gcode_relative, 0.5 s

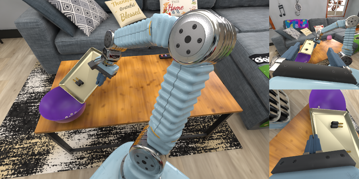R 417 -299 176, 28 35 -89, 93 13 34, 4. L 268 102 467, 34 -93 -11, -93 -31 -21, 94. Camera 15 -56 640, 40 -51 -76, -78 -62 0

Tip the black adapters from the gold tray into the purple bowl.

T1 G91 G1 X-0.1 Y16.9 Z24.0 A-15.0 B0.0 C0.0 S0.0
